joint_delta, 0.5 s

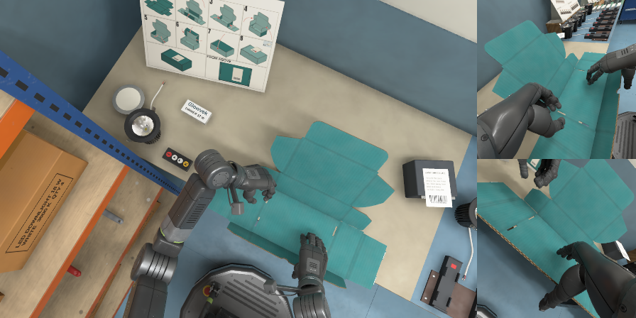R joints 20 9 -48 113 -4 -89 39, 395 5 801, 0 0 -100, 98 20 0, 96, tips 15 -12 123, 21 104 125, 4 106 126, -13 107 121, -28 104 103. L joints 33 22 -7 92 59 -97 -13, 478 189 881, -29 -24 -93, -76 65 7, 20, tips 16 -31 124, 21 -65 125, 4 -67 125, -12 -66 122, -28 -68 109. Torso joints 300. Base. Camera 367 205 1762, 20 10 -97, 48 -88 1

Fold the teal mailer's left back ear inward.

R499500500498500502500499t500500500i500501500m500500500r500499500l500500500 L499517578393491555574492t499496501i500504500m500505501r500506500l500506500 B500500500
